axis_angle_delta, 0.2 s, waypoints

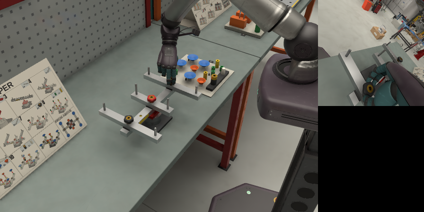R 497 -72 126, 0 0 -100, -25 97 0, 26, tips 14 25 124, 24 66 125, 6 65 125, -10 40 59, -21 40 54. Base. Camera 165 952 909, 27 -71 -65, -94 -35 0

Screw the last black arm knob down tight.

position: -0.1 -0.1 0.0; rotation: 0.01 0.01 -1.00 40.1; gripper: 1.2; thumb: 0.3 2.0 -0.6; index: -0.1 -0.9 -0.2; middle: 0.0 -0.9 -0.3; ring: 0.0 0.1 -0.2; little: 0.0 0.1 -0.2
base: 0.0 0.0 0.0
